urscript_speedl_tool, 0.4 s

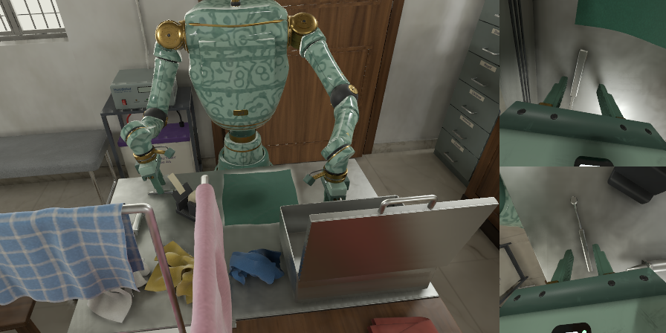R -329 741 910, 18 98 1, 10 -1 -100, 37. L 232 757 803, 0 100 -1, -8 1 100, 56. Base. Camera 769, -2 59 81, 100 3 0

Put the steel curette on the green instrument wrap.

speedl(in_tool([-0.004, 0.000, 0.017, 0.00, 0.00, 0.00]), a=5) # right
rq_move(169) # right
speedl(in_tool([0.000, 0.000, 0.000, 0.00, 0.00, 0.00]), a=5) # left
rq_move(125) # left
set_base([0.000, 0.000, 0.000])
